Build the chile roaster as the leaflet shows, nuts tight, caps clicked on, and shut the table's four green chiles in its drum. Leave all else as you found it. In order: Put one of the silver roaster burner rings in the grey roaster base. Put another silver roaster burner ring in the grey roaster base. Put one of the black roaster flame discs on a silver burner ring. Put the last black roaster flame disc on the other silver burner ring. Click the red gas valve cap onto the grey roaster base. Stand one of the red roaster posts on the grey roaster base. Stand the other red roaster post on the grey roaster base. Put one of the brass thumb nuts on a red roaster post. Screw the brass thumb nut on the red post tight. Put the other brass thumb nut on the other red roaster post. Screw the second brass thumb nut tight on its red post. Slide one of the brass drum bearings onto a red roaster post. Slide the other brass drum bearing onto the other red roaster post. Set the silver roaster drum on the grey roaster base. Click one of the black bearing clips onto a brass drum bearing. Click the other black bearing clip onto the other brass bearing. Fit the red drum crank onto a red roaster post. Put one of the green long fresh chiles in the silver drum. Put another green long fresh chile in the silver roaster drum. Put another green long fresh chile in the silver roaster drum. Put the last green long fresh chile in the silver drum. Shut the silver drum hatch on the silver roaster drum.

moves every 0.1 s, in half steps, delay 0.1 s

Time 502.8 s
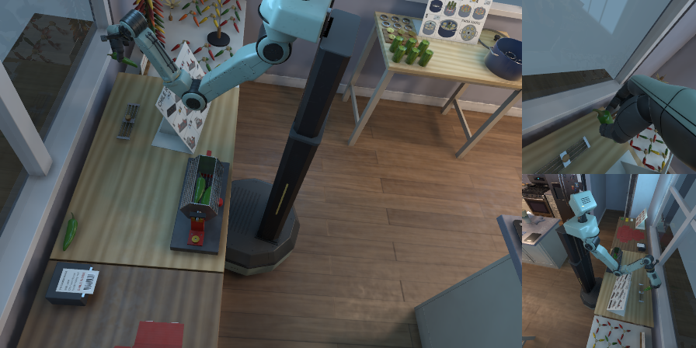C555 R392756548487599500450493586014t518533648i521579650m509554576r487551568e472769519

B486500537
B484499541
B483499545
R501498497 B482499548
B481499552
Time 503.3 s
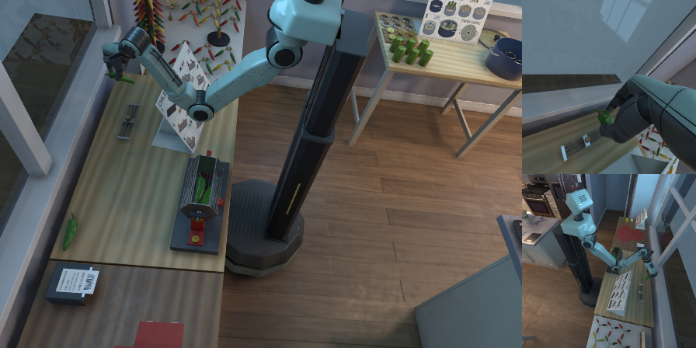C555 R396756520487599498437493577014t518533648i521579650m509554576r487551568e479769504

B479499555
B478499558
B477499561
B477498564
R500500500 B476498566
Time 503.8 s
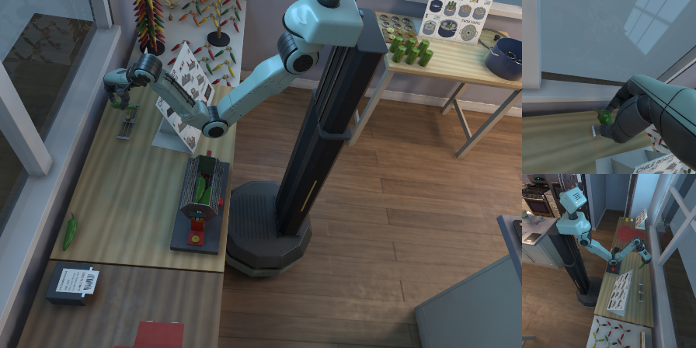C555 R406756486487599496423493563014t518533648i521579650m509554576r487551568e492769485

B475498565
B474498566
B474498568
B474498569
B474498569
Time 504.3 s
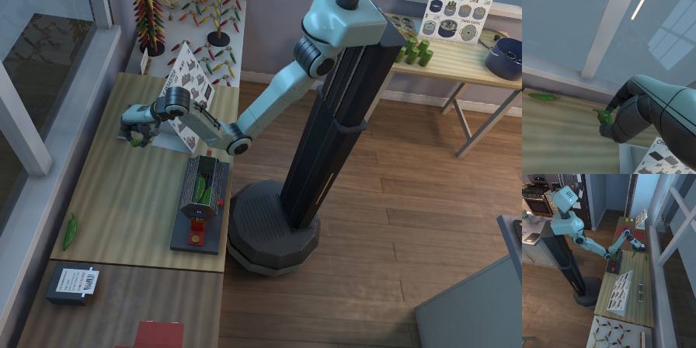C555 R433756441489599492408493539014t518533648i521579650m509554576r487551568e513769467

B474498569
B475498568
B475498566
B475498565
B476498563
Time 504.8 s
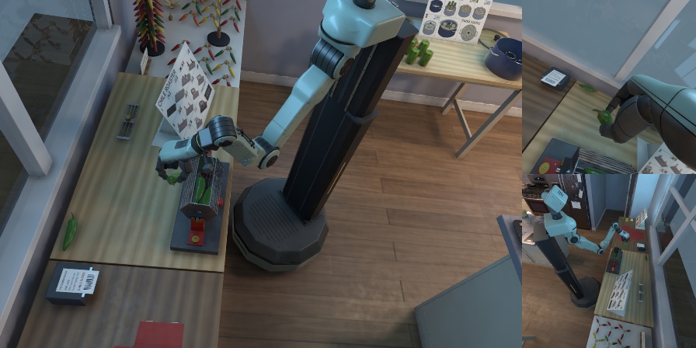C555 R468756408491599490401493513014t518533648i521579650m509554576r487551568e538769454

B477498562
B478498559
B479498556
Rt502508499 B480499553
B481499550
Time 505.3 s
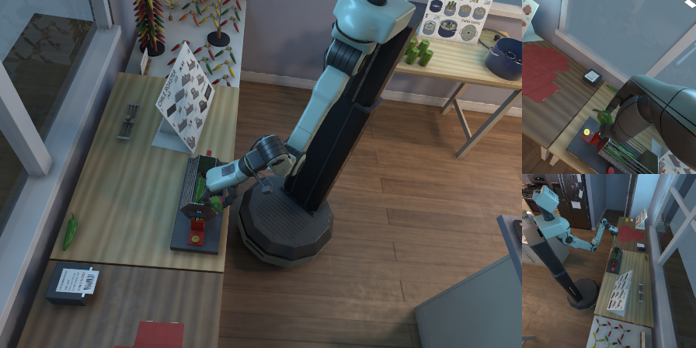C555 R504756388494599488401493490014t518533648i521579650m509554576r487551568e563769449

B483499547
B484499543
R497500500 B486499539
B488499535
B489499530
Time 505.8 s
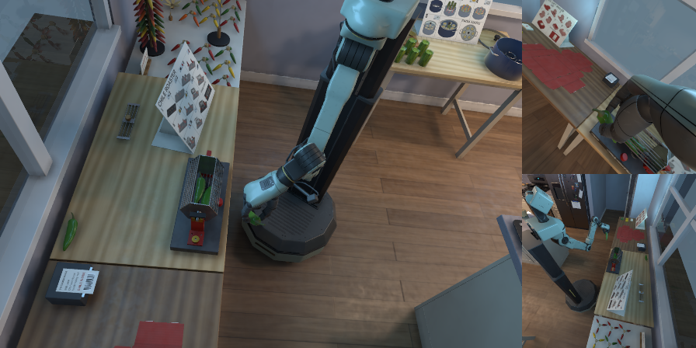C555 R533756379496599487404493474014t519533649i521579650m509554576r487551568e582769449

B491499525
B493499520
B495499516
R497500500 B496499511
hold
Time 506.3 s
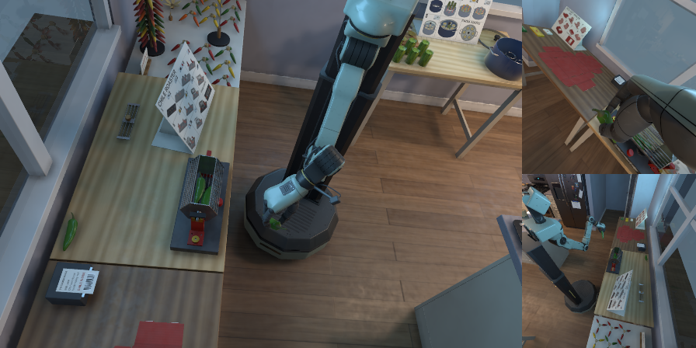C555 R546756377497599487406493467014t519533649i521579650m509554576r487551568e591769450

hold
hold
hold
R500500500
hold
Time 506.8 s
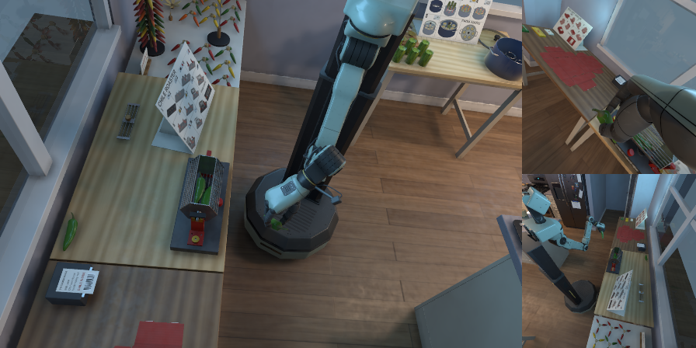C555 R547756377497599487406493466014t519533649i521579650m509554576r487551568e592769450

hold
hold
R484500515496504499500 B500500500
R467502535493506498500
R448502556487510498500
R431502572483514497500
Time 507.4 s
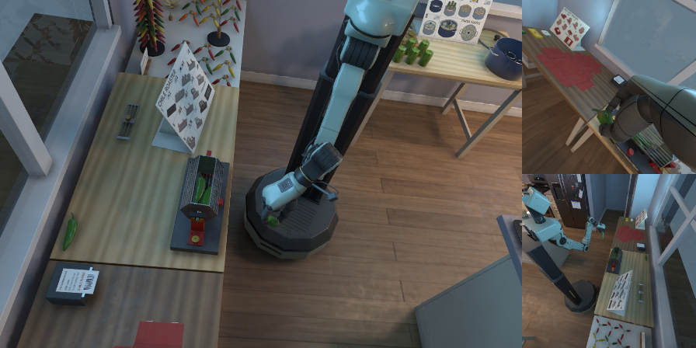C555 R544756380498599484405493468014t519533649i521579650m509554576r487551568e590770453

R421504585480518497500
R418504590480520497500t501511497i501490497
R416502592479520498500t501513497i501488497
R418502593480518500500t501511497i501490497
R420504593480520500500t500509498i501491498
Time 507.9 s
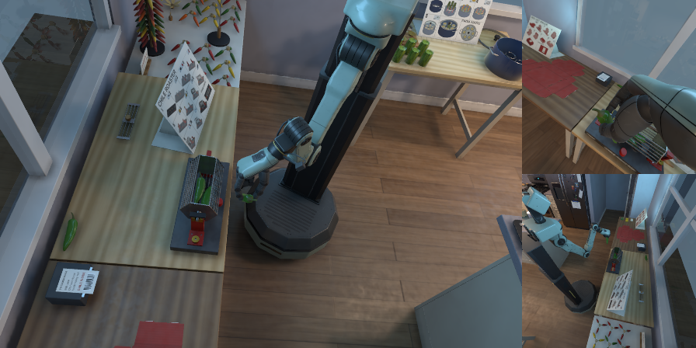C555 R522757402496594466401491486014t519533649i521578650m509554576r487551568e581778470

R420504593479520501500t501511497i502489497
R420504593479520504500t501509498i502491498
R420502593479520504500t501508498i501492498
R423502590480520502500t501510498i501490498
R430506584482518504500t501508498i501492498
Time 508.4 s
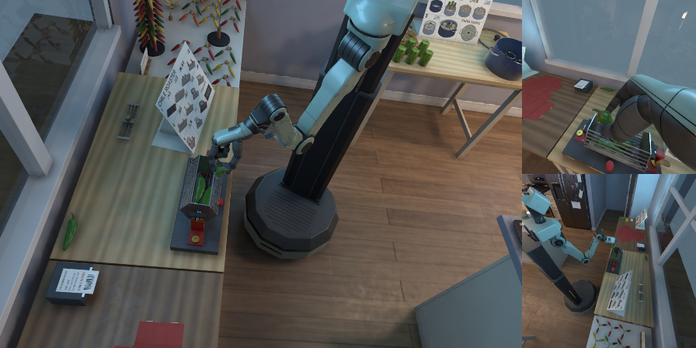C555 R500757427488585449401489506014t518533649i521579650m509554576r487551568e577784488

R454524558484516504500t501510498i501490498
R477542533487512504500t501512497i502488497
R493548513t501514496i502486496
R499548501t502516496i503484495
R499548499t502514497i502486496
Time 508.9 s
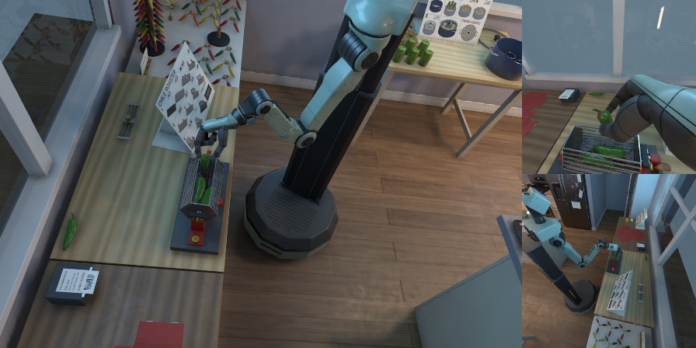C555 R488764441480578440402489518014t518534648i521578650m509554576r487551568e584788499

R500546500t501507498i501492498r500501499
R501546499
R501546499t501508498
R500546500i501493498
R501546501
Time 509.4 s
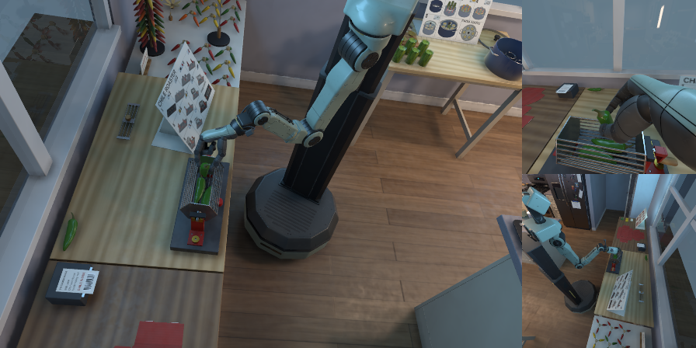C555 R488777441480578440402489519014t518533648i521578650m509554576r487552567e592790503

R500542500
R500536500
R500522500
hold
R501500501
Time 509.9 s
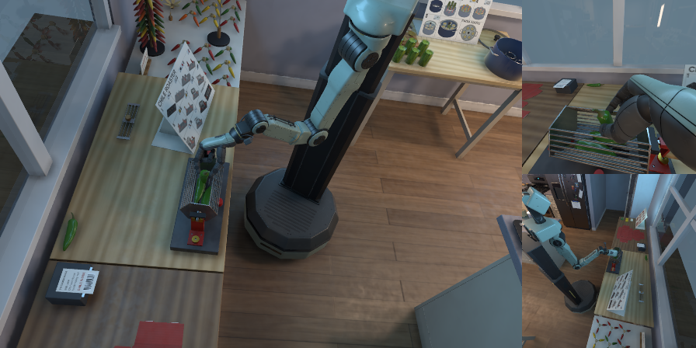C555 R488788441479578440402488519014t518533648i521578649m509554576r487552567e597791506

hold
Rt501506499i501494499
Rt500502500i500498500
R499500499t500499500i500501500
hold
Rt500499500i500501500
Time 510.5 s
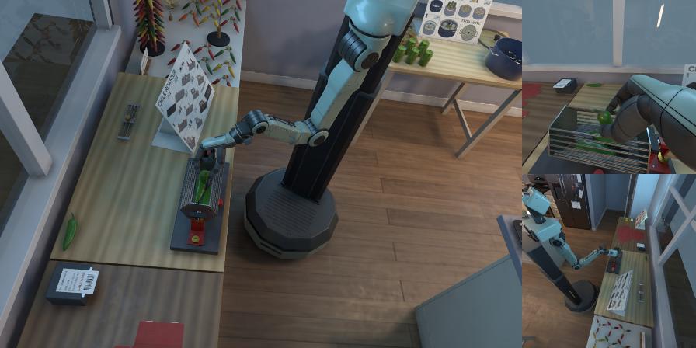C555 R488788441479578441402488519017t518531649i520580650m509554576r487552567e597791506

Ri500501500
Rt500497500i499503500
Rt501493500i500507500m500499504r500498504
Rt501493500i499507500m500498508r500498506
Rt501494500m500498509r500499506
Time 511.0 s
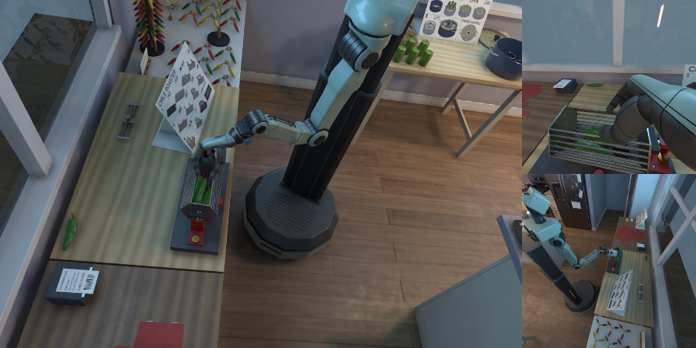C555 R488788441479578440402488519022t518528648i520584650m509553578r487551569e597791506

Rt501495500i499505500m499500508r500499507
Rt501498500i500502500m499501505r500499506
R500496500m500501503r500498505
R500480500m500500502r500499503
R501460501i500499500
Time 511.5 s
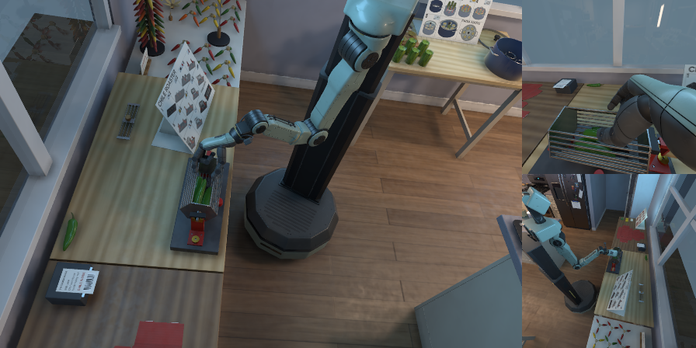C555 R488787441479578441402488519030t520523648i520590650m508552588r487548579e597791506

R511438506m500500501
R520424512
R525420515t500501500
R528422515
R524438513
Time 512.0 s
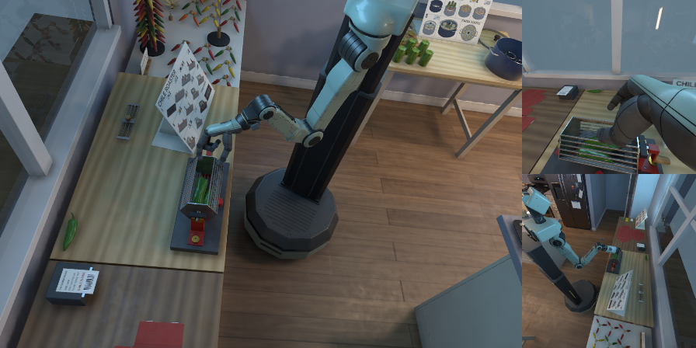C555 R492768443479577440403488519029t520523649i520589650m508552589r487548580e591790503

R515458510
R508478506
hold
hold
hold
